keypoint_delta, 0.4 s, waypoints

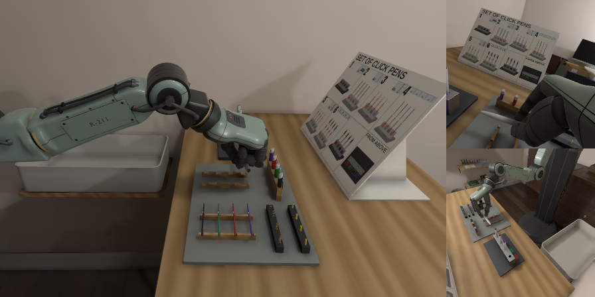R 62 332 626, 13 93 34, 99 -15 3, 0, tips 20 43 149, 22 68 151, 8 53 82, -13 49 73. Camera 1225, 1 43 90, 100 -3 0

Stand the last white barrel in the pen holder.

R455449616543509430547499445t500505498i500495498m500500500r500500500
